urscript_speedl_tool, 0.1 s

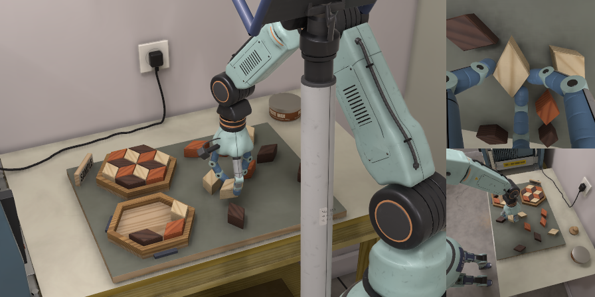R 13 1033 1417, 0 100 -1, -21 1 98, 33, tips 0 -41 147, 13 9 145, -13 9 146. Base. Camera 1111, -1 55 83, 100 1 0

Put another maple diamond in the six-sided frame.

speedl(in_tool([0.144, -0.026, -0.097, 0.00, 0.00, -0.66]), a=5)
rq_move(224)
set_thumb([0.000, 0.000, 0.000])
set_index([0.000, 0.000, 0.000])
set_middle([0.000, 0.000, 0.000])
set_base([0.000, 0.000, 0.00])
